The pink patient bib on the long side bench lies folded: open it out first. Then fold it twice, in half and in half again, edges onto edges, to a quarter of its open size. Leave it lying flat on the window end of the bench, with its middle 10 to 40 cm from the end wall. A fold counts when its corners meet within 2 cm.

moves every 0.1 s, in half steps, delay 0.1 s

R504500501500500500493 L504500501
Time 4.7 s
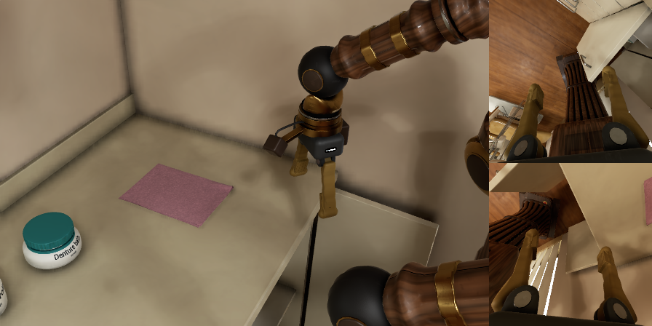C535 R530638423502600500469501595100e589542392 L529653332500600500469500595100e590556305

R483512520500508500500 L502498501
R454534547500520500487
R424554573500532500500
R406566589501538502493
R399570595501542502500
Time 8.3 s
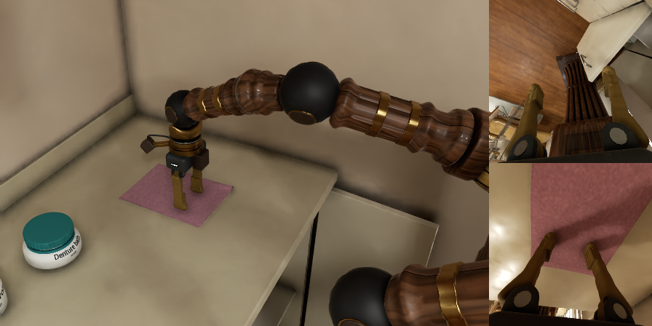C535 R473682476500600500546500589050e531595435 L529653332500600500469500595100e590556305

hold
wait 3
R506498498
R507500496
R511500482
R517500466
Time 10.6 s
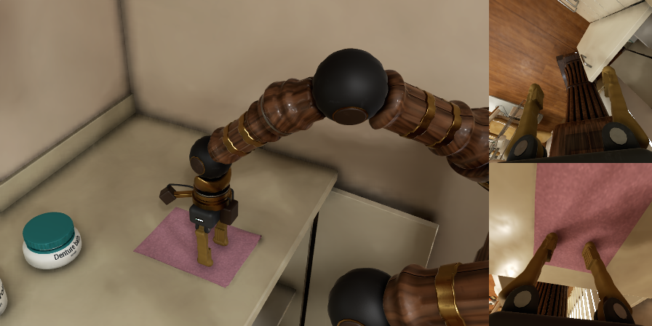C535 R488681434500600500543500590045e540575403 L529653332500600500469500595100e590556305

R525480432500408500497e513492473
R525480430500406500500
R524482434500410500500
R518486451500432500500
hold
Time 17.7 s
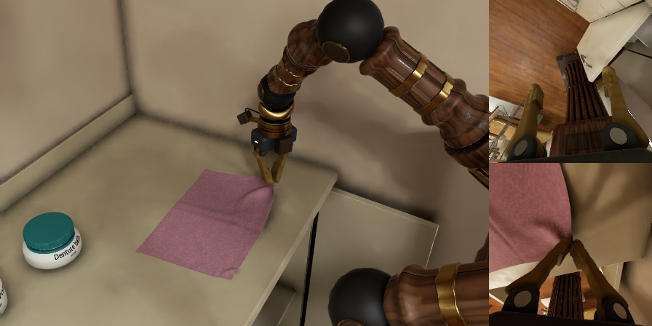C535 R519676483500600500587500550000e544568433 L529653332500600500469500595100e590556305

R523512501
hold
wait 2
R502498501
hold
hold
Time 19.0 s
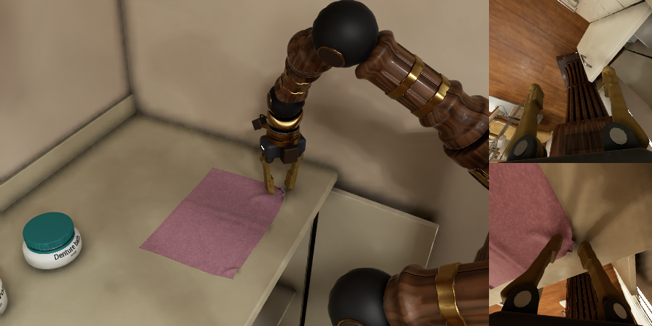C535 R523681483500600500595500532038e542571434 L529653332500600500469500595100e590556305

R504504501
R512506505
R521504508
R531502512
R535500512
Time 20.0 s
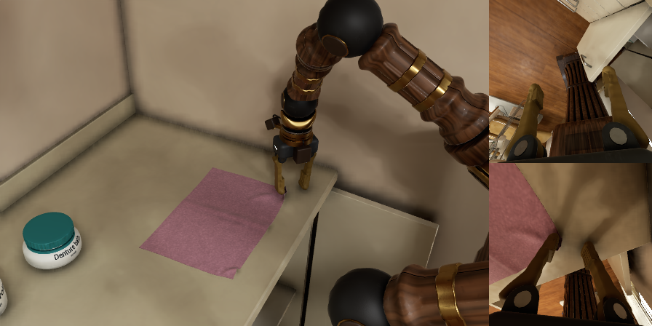C535 R530682485500600500595500532040e545569439 L529653332500600500469500595100e590556305

R530500510e488514493
R521500508e484516488
R512486505e487508477
R504468499500498500500e488500462
R484454474500482500500e489490436
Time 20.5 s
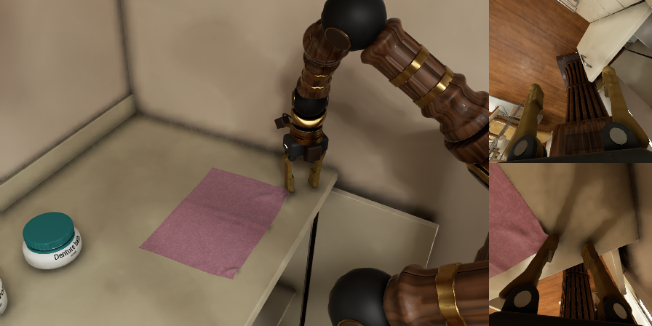C535 R535681487500600500595500532040e547567441 L529653332500600500469500595100e590556305

R462452445500462500500e490486417
R446466412500440500500e490488405
R438482391500426500497e489494403
R434494380500418500500e488500405
R433498376498416501500e488506412
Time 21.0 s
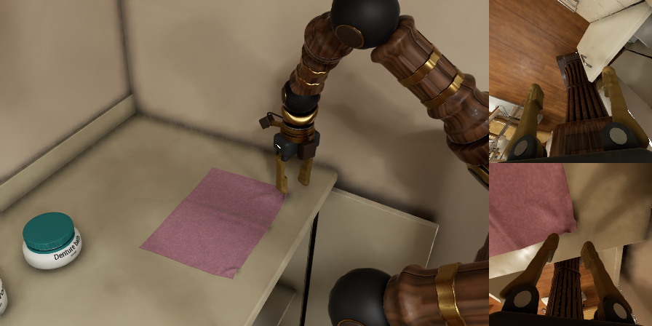C535 R528675476500600500583499555037e548562431 L529653332500600500469500595100e590556305

R433500374498414501500e487512414
R433502374498414501500
R432502372499414502500
R432504372499414502500
R434504374501414502500
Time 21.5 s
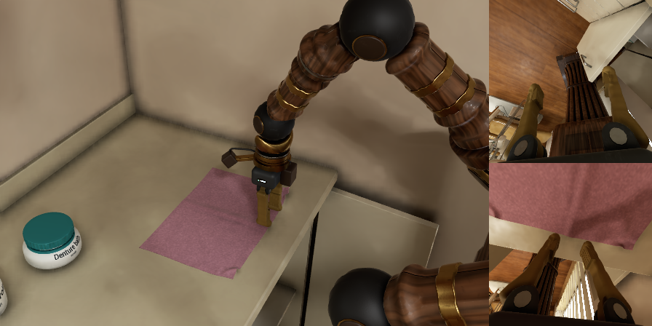C535 R514675451500600500540500592037e549560416 L529653332500600500469500595100e590556305

R434502374500414500497
R434502372500414500500e478544427
R436502379498418501500e476546434
R454502411498440501500e477542451
R476500449
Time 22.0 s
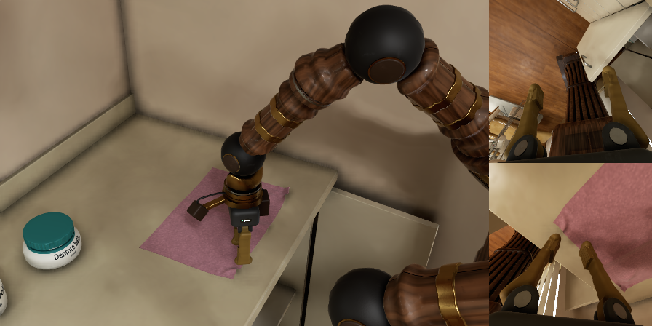C535 R500676427500600501482499598034e548563404 L529653332500600500469500595100e590556305

hold
hold
hold
hold
R499514504
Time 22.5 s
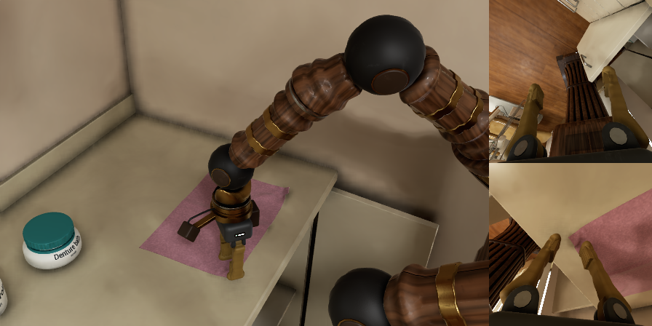C535 R497676420500600500468500595034e548564401 L529653332500600500469500595100e590556305

R498528507
R500534506
R500528506
R503520503
R503516503
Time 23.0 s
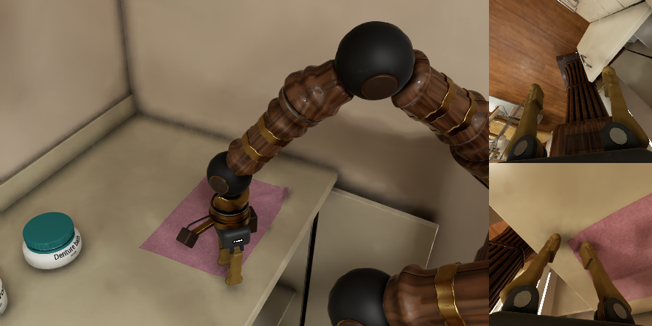C535 R496681420500600500468500595034e545567403 L529653332500600500469500595100e590556305

R502510506
R499506511501500502493
R499506517
R498506520498500501466
R498506520
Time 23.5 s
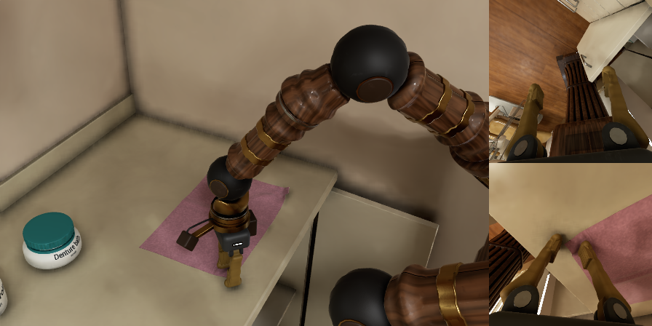C535 R496683422499600501468499595027e544568404 L529653332500600500469500595100e590556305

R498506520
R499502517500500500500
R500500515
R497492518
R497480524
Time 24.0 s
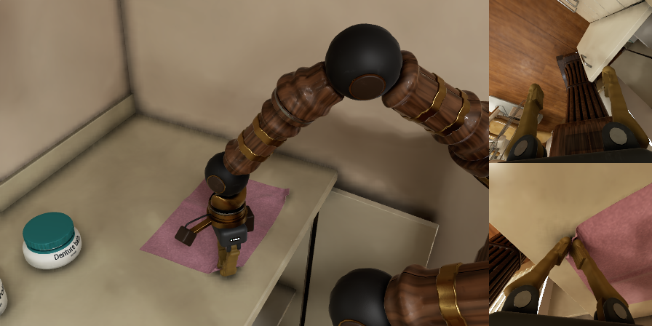C535 R495683425500600500468500595001e543569407 L529653332500600500469500595100e590556305

R495472531500502500500
R497468539500508500500
R499476551500518500500
R500484561500530500500
R500490569500538500500
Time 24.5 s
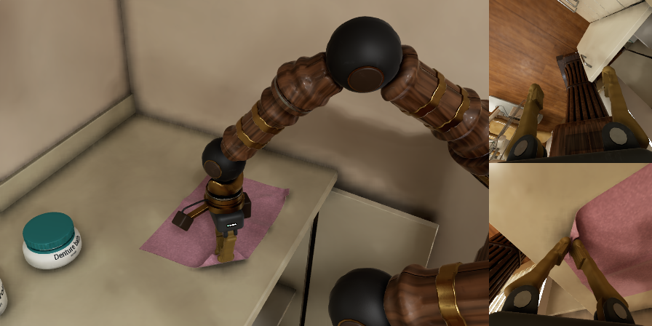C535 R493679430500600500471500596001e544567410 L529653332500600500469500595100e590556305

R501494566501540502500
R503496551501530502500
hold
hold
hold
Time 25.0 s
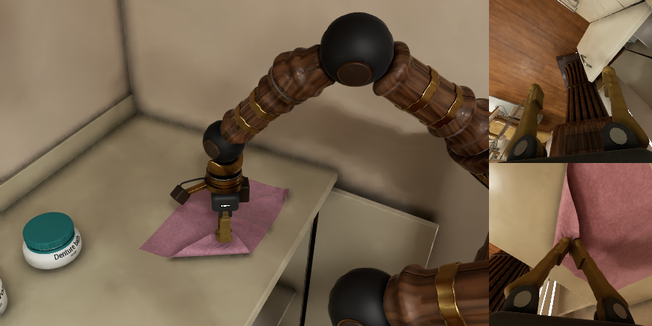C535 R493678441499600500492500600001e542568415 L529653332500600500469500595100e590556305

hold
R511496522500516500500e482530489
R518496538500530500500
R523496556500542500500
R525496561500548500500
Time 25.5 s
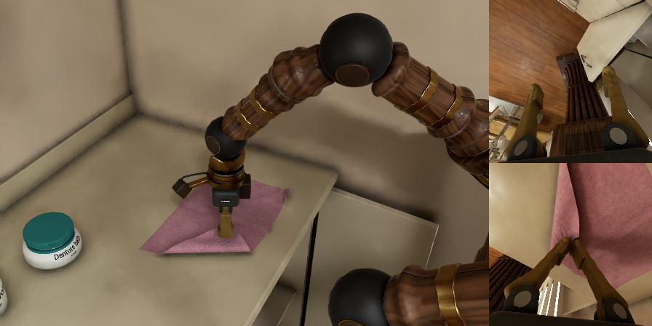C535 R494678445500600500502500600001e542568415 L529653332500600500469500595100e590556305

R525496563500550500500
R527496563500550500500
R527496563500550500500
R528494565502548499500
R529490568502544499500
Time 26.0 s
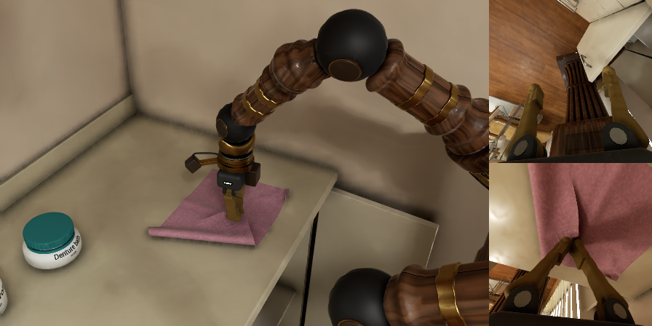C535 R499678457500600500535500594001e542569420 L529653332500600500469500595100e590556305

R533486574502538499500
R536482579500534500500
R540478582500530500500e488520529
R545478578500530500500e491518526
R550480568500532500500e491516517
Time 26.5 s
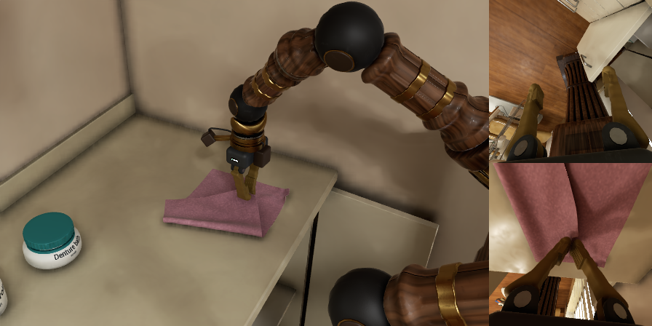C535 R505675471500600500557500582001e542569426 L529653332500600500469500595100e590556305

R555486550500536500500
R556492533500542500500
R556502521502546499500
R557510514502548499500
R553522509500548500500
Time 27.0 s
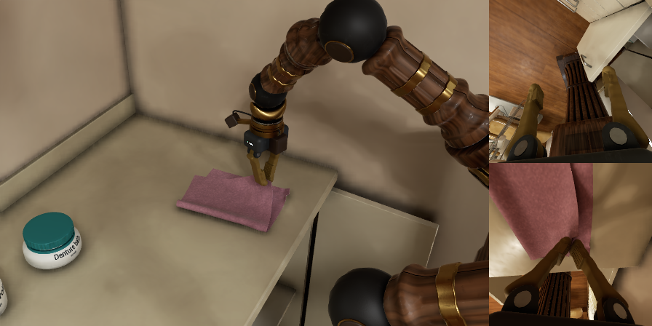C535 R515673479500600500577500564001e544567431 L529653332500600500469500595100e590556305

R548528508500544500500
R535524506500532500500
hold
hold
hold
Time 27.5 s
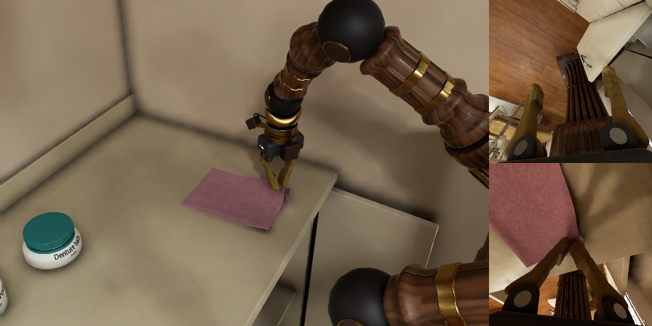C535 R522678480500600500589500545001e544568432 L529653332500600500469500595100e590556305

hold
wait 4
R507510504501514502500
R512520507501528502538
R511520507500528500500
R506510505
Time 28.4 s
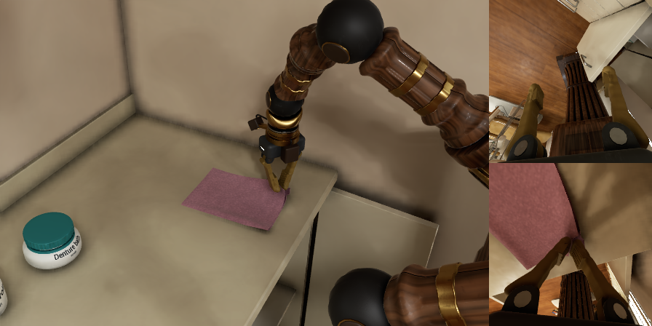C535 R522679480500600500592500540002e543569433 L529653332500600500469500595100e590556305

R501502502
R502502499
R505504503
R512506505
R521504508
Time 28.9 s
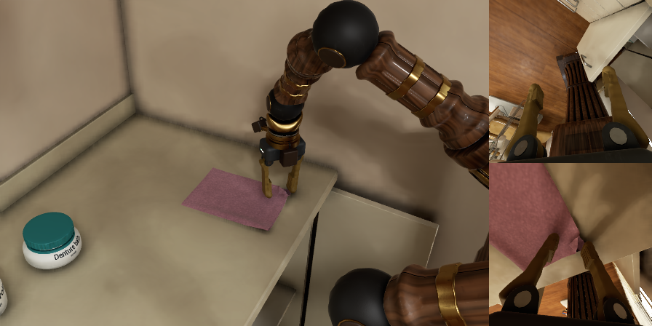C535 R523681481500600500595500532040e542570433 L529653332500600500469500595100e590556305

R531502512
R538500514e494510500
R540500515e494508500
R540498515e496508499
R540498515e496506501
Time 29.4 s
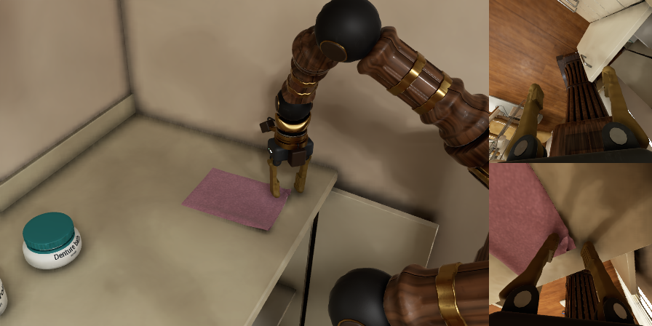C535 R528682482500600500595500532040e544569436 L529653332500600500469500595100e590556305

R540498515e496506501
R538498514e494508500
R528500510e490510495
R521500506e486514490
R514486504e487508477
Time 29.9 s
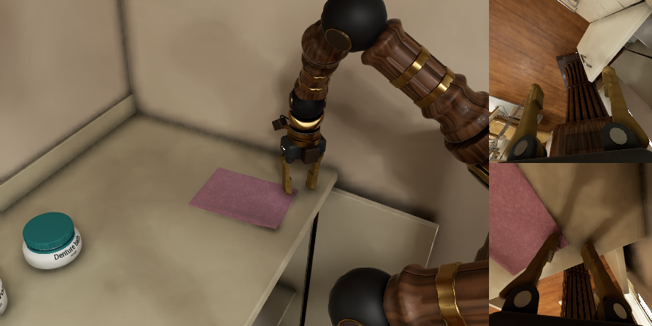C535 R534682485500600500595500532040e546567440 L529653332500600500469500595100e590556305

R506468500501496502500e491500463
R488454481501476502500
R470450457500452500500
R459462441500428500500
R456480436500412500500
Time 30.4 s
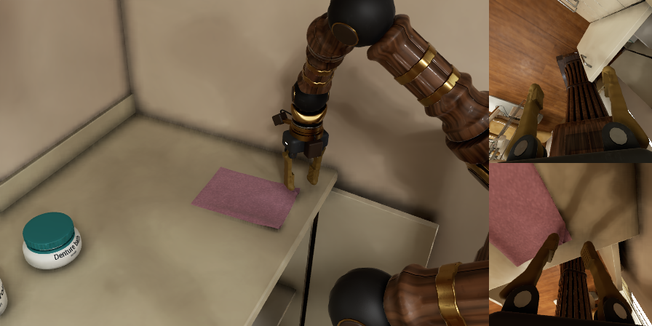C535 R533677483500600500591500541040e548564437 L529653332500600500469500595100e590556305

R457492436500404500500
R459500435500402500500e491502463
R459500433500400500500e489504464
R461502432500400500500e486508467
R461502432499400502500e486510469
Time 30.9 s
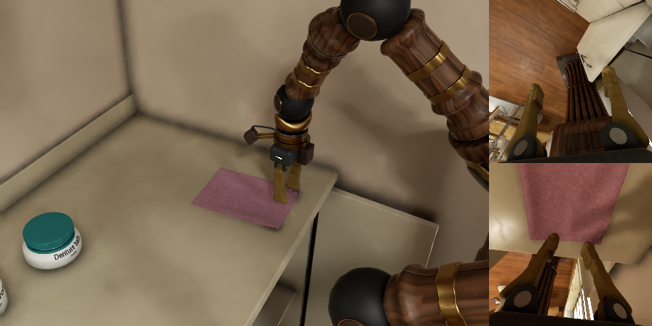C535 R525675470500600500550500587040e551559431 L529653332500600500469500595100e590556305

R461502432499402502500e485512471
R459502433499402502500
R462502436500406500500
R472502454500430500500
R486500475
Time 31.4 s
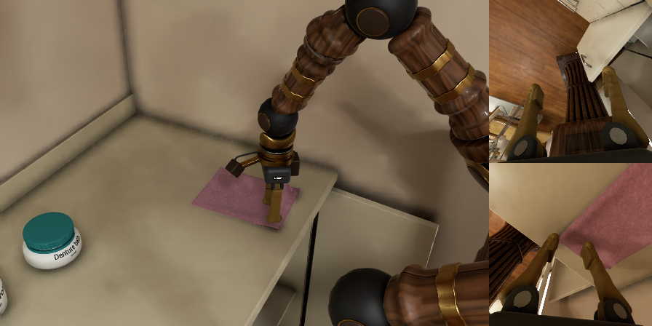C535 R516676456500600500485500599040e552558428 L529653332500600500469500595100e590556305

hold
hold
hold
hold
R514498525500534500500
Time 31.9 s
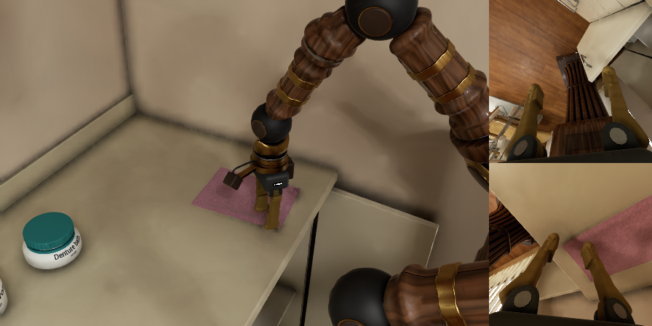C535 R514676453500600500468500595040e552558428 L529653332500600500469500595100e590556305

R525498547500568500500
R533498567500596500500
R537498574500608500500
R538498578500612500500e466536491
R538498578501614502500e464538490
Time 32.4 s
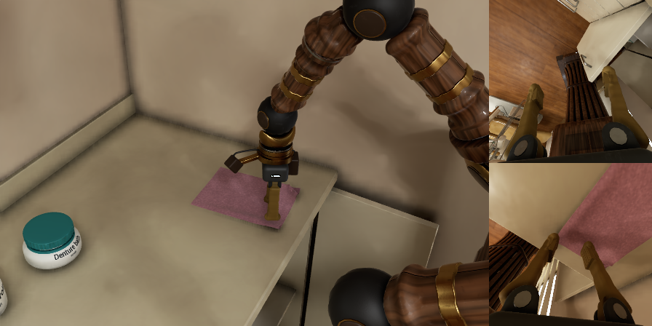C535 R518676461500600500509500600040e551559429 L529653332500600500469500595100e590556305

R538498578501614502500
R538498578501614502500
R538496578500614500500
R537496574500608500500
R527496555500578500500
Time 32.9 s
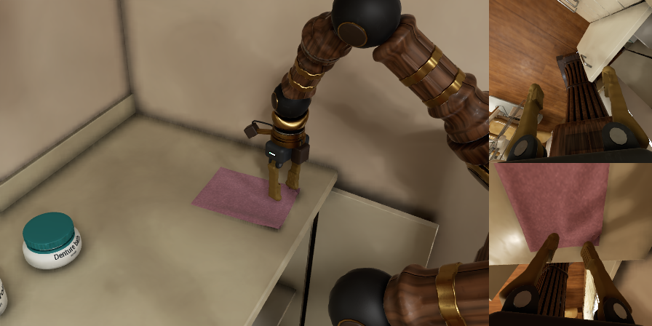C535 R525676476499600499576501565040e548563432 L529653332500600500469500595100e590556305

R516498533502546499500
hold
hold
hold
R504498501
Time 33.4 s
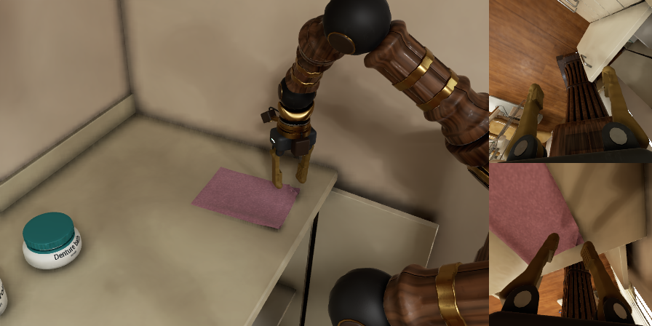C535 R528676482500600500594500535040e546566434 L529653332500600500469500595100e590556305

R502500499500500500475
R484506494502498493500
R467516489504498486500e446566439
R469526488506498486500
R481532491503498491500
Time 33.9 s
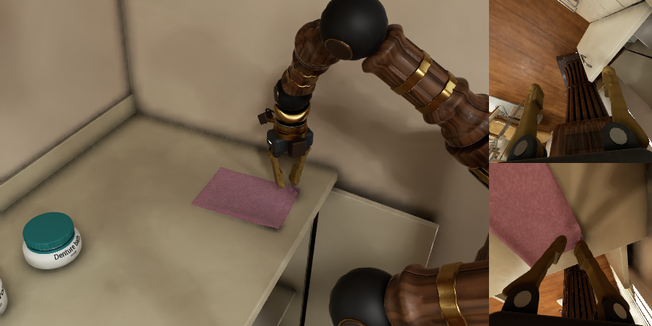C535 R526676482503600501594497535015e543568431 L529653332500600500469500595100e590556305

R495530497
R502524501
R505516503
R505508503499500502504
R509502503499500504500
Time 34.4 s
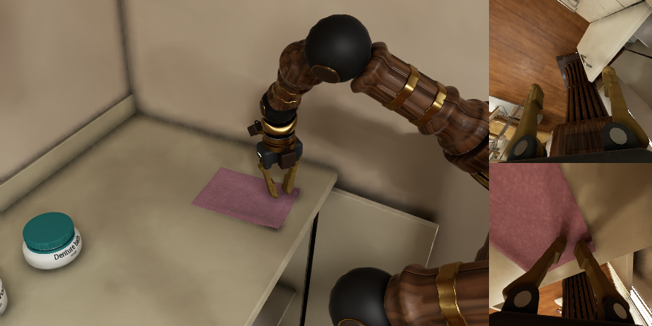C535 R523682481507600502593493536015e539574429 L529653332500600500469500595100e590556305

R512498505499500504508
R514498506499500504500
R512500507499500504508
R514498506
R514500506499500502509
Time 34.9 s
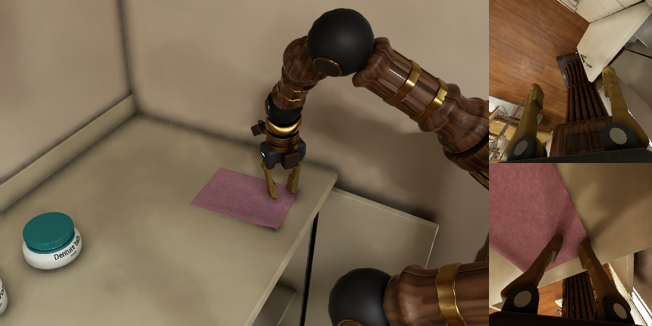C535 R524682481504600502593495536031e540572431 L529653332500600500469500595100e590556305

R514500506499500502500
R512500507499500504507
R512502505497500505500
R509500503498500507500
R507488502
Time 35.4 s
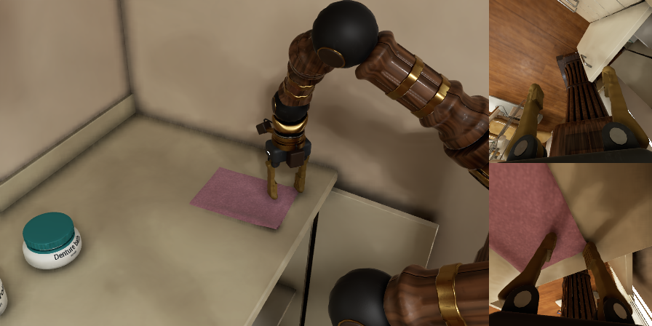C535 R526682482502600501593498536047e542570434 L529653332500600500469500595100e590556305

R505474503499500502506
R507460504
R510456505
R510468505
R507480504
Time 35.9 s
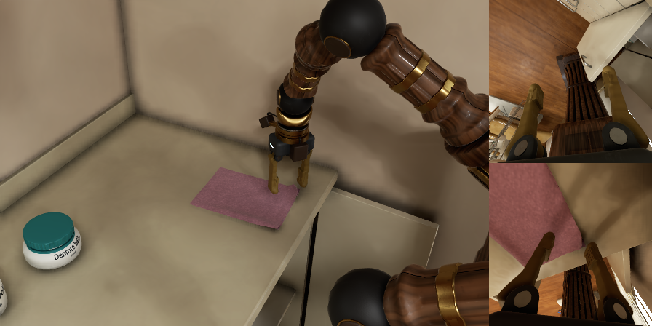C535 R527678482500600499593500536053e545567435 L529653332500600500469500595100e590556305

hold
hold
hold
hold
R463500495502500499497
R423500488502500499494e454554451
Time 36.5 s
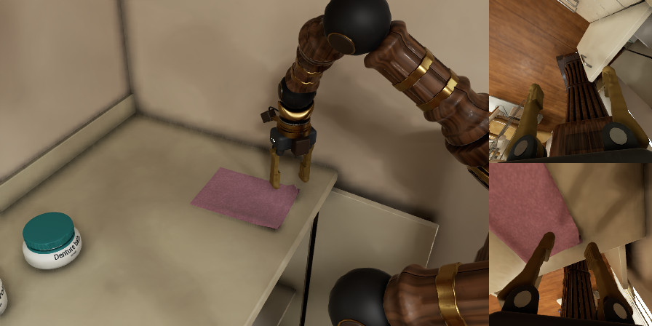C535 R528675482500600499593500536053e546566434 L529653332500600500469500595100e590556305

R389500479e445568443
R376500477500500500497e444576448
R373500476e449578457
R373500476501500502497e453582468
R371500474e456586478
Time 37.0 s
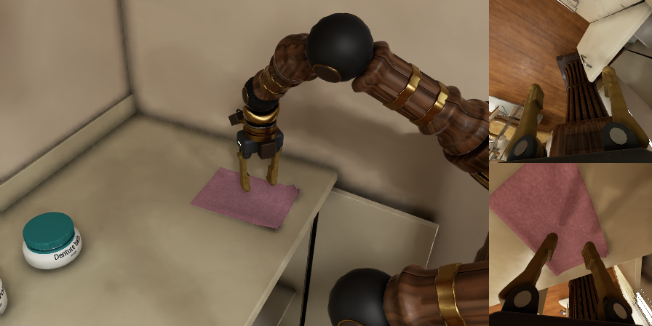C535 R508676479501600500593499536044e539574427 L529653332500600500469500595100e590556305

R371498474501502502497e457592490
R373498474e460598500
R382498475
R415500482
R453498489
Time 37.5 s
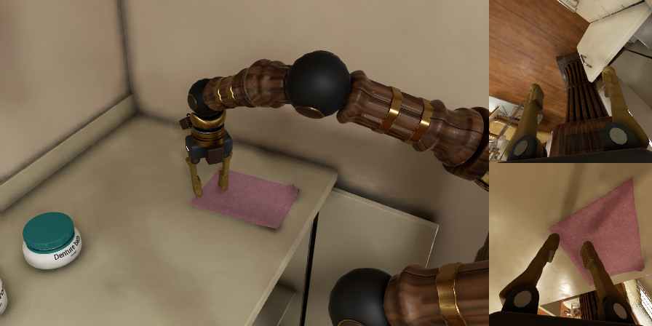C535 R483676474501600500594499535038e532587425 L529653332500600500469500595100e590556305

hold
hold
hold
hold
R502516501
R503530503499498502500
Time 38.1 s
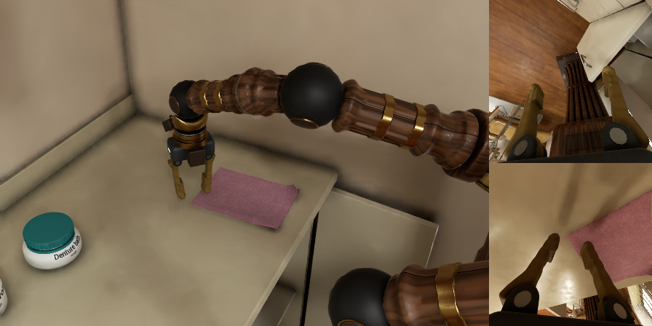C535 R476676473500600500594500535038e531591426 L529653332500600500469500595100e590556305

R502534501
R502528501
R504520501
R506516500
R511510503
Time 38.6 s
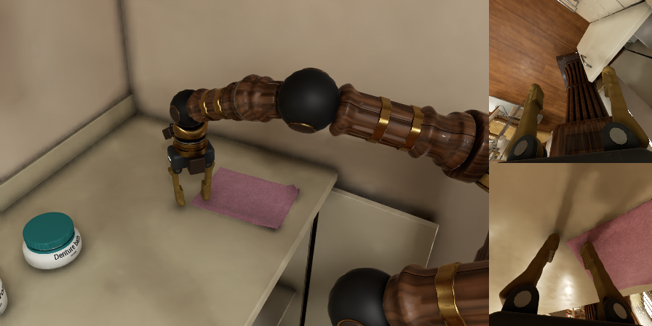C535 R476681473499600500593501536038e530594428 L529653332500600500469500595100e590556305

R514506504500500500491
R521504506
R523506508500500500463
R523506508
R521506506
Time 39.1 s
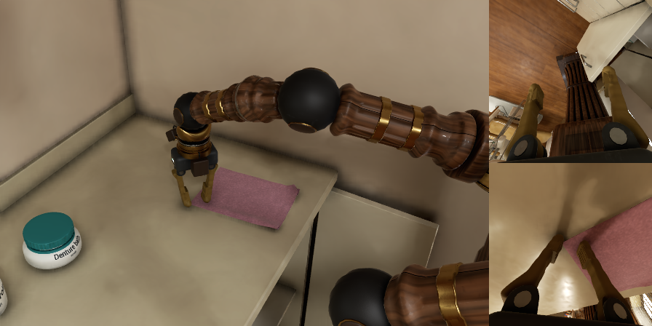C535 R478683474500600500593500536019e530594428 L529653332500600500469500595100e590556305

R519502507
R519500507
R521492508
R528482510
R535474510500502500500
